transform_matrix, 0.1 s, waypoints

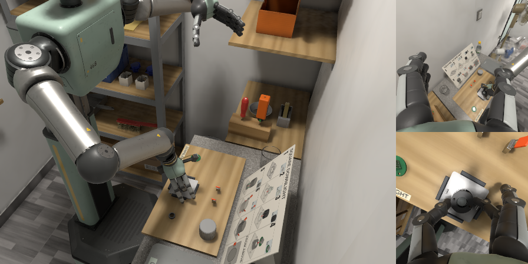R 447 -48 51, 24 20 -95, 60 -80 -1, 38, tips 0 -29 145, 23 78 145, 0 27 147, -23 78 145. L 493 131 601, 69 -60 -41, -70 -69 -16, 126, tips 0 76 145, 23 -74 147, 0 -74 147, -23 -74 147. Camera 799 -782 1085, -27 68 -69, 92 39 2
right matrix: 0.761 0.601 0.243 0.447 0.569 -0.799 0.195 -0.048 0.312 -0.010 -0.950 0.051; gripper: 0.038; thumb: 0.000 -0.029 0.145; index: 0.023 0.078 0.145; middle: 0.000 0.027 0.147; ring: -0.023 0.078 0.145
left matrix: 0.189 -0.703 0.686 0.493 -0.398 -0.693 -0.601 0.131 0.898 -0.160 -0.411 0.601; gripper: 0.126; thumb: 0.000 0.076 0.145; index: 0.023 -0.074 0.147; middle: 0.000 -0.074 0.147; ring: -0.023 -0.074 0.147

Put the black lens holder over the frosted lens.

right matrix: 0.761 0.601 0.244 0.447 0.568 -0.799 0.196 -0.048 0.313 -0.010 -0.950 0.048; gripper: 0.024; thumb: 0.000 -0.017 0.142; middle: 0.000 0.010 0.142
left matrix: 0.188 -0.703 0.686 0.493 -0.399 -0.693 -0.601 0.130 0.898 -0.161 -0.410 0.601
